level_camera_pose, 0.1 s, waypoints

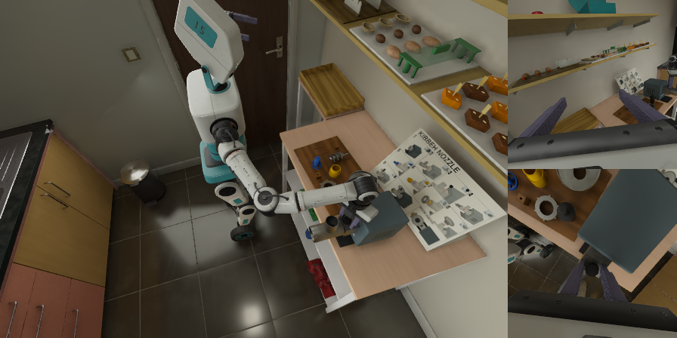R 274 915 365, 1 100 1, 66 0 -75, 39. L -69 552 1181, 95 17 -26, -28 6 -96, 128. Base. Camera 1075, -8 82 57, 100 10 0
R568729341501600501566500425039 L483638545595517474472506404128 B500500500

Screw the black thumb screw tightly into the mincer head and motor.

R568729342501600501524500403024
